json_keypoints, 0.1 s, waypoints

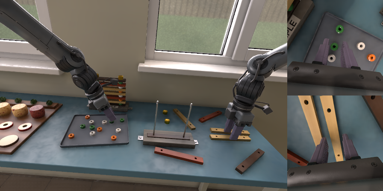R 314 -263 32, 0 0 -100, -100 -5 0, 36. L 362 250 42, 19 -40 -90, -91 -42 0, 30. Base. Camera -188 110 429, 89 0 -45, 4 -100 6
{"right": {"points": [313.9, -263.3, 151.8, 342.2, -261.8, 31.8, 285.9, -264.6, 31.8]}, "left": {"points": [339.8, 298.1, 149.4, 339.4, 239.8, 41.6, 384.9, 260.8, 41.7]}, "base": [0.0, 0.0, 0.000]}

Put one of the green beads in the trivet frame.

{"right": {"points": [313.3, -263.8, 152.2, 341.9, -262.1, 32.3, 285.6, -264.8, 32.1]}, "left": {"points": [338.6, 297.0, 147.5, 338.9, 238.9, 39.6, 384.1, 260.6, 39.6]}, "base": [-0.1, 0.4, 0.000]}
